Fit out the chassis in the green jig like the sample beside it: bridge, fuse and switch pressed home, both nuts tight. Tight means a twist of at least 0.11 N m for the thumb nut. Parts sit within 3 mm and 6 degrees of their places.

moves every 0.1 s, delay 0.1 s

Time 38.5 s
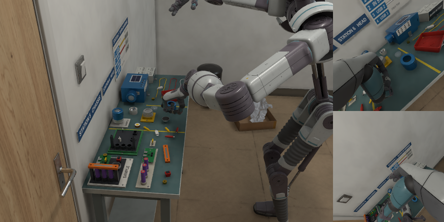C532 R519610648448552432437530571119t521486652i530630654m506630655e570620768 L504741634498600499596502471000t524457633i527429635m509445581e562657521

L451487473501503501500e500482491
L450488474501503501500e499483494
L450490473500503501500e498485497
L449490473500503501500e497486499
L450492473500503501500e496488502
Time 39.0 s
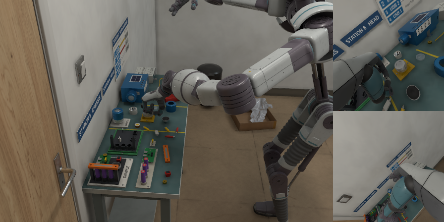C532 R519610648448552432437530571119t521486652i530630654m506630655e570621768 L480734621497600500594503466000t524457633i527429635m509445581e562647517

L450495473500503501500e494490504
L449496473500503502500e493491507
L450498473501503501500e491494510
L454502476501503501500e491497512
L461508479500502501500e491501514
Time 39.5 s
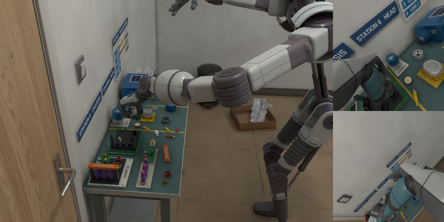C532 R519610648448552432437530571119t521486652i530630654m506630655e570620768 L454732607496600501592503460000t524457633i527429635m509445581e558642520

L475514486500502502500e494506511
L488515494
L499513498
L501505501
hold
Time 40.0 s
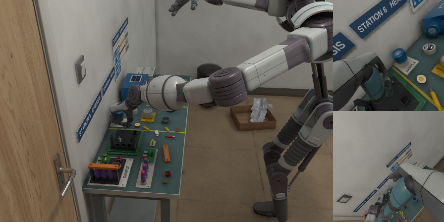C532 R519610648448552432437530571119t521486652i530630654m506630655e570621768 L446738602495600501591505458000t524457633i527429635m509445581e555644525

hold
hold
hold
L500505501
L500508503500500499500
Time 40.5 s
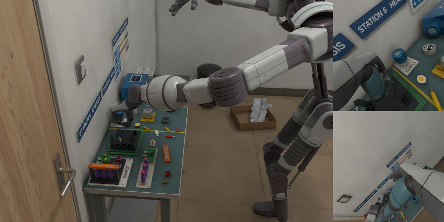C532 R519610648448552432437530571119t521486652i530630654m506630655e570620768 L445738602495600501591505458000t524457633i527429635m509445581e555644525

L500510503
L499507501
L499507500i501504498
L500505500
L500504500
